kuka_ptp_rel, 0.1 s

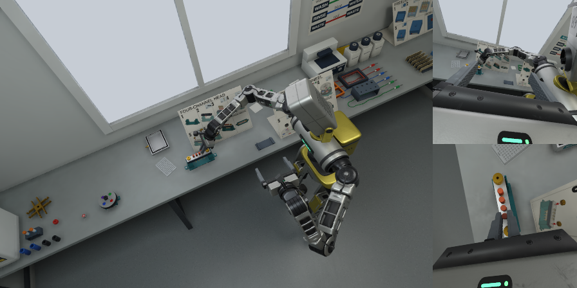R joints 50 64 -58 90 -120 57 27, 551 -392 118, 52 0 -85, 0 -100 0, 11. L joints 71 38 -15 109 -56 82 -11, 346 98 559, -5 -97 -25, -100 5 3, 110. Torso joints 456. Base. Camera 621 595 1629, -9 -54 -83, -91 38 -15

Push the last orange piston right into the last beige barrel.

R: PTP_REL {A1 -0.17, A2 -0.08, A3 -0.10, A4 -0.10, A5 -0.13, A6 -0.25, A7 0.07}
R: GRIP(0.4)
